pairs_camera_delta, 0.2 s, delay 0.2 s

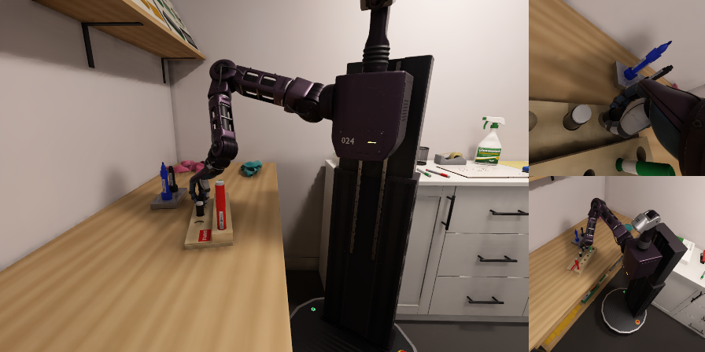R -211 79 827, 0 96 27, -90 -12 41, 20, tips 13 22 104, 20 54 105, 5 55 105, -8 34 51, -18 34 46. Base. Camera 1146, 0 -96 -27

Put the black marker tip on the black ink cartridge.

position x=-33 y=-82 z=+13 rotation rx=+0.1 ry=+4.9 rz=+1.2 grip=-15 thumb thumb_x=+0 thumb_y=+6 thumb_z=-1 index index_x=+0 index_y=-4 index_z=-1 middle middle_x=+0 middle_y=-3 middle_z=-1 ring ring_x=+0 ring_y=+1 ring_z=-1 little little_x=+0 little_y=+0 little_z=+0 | base forward=+0 left=+0 turn_left=+0.0
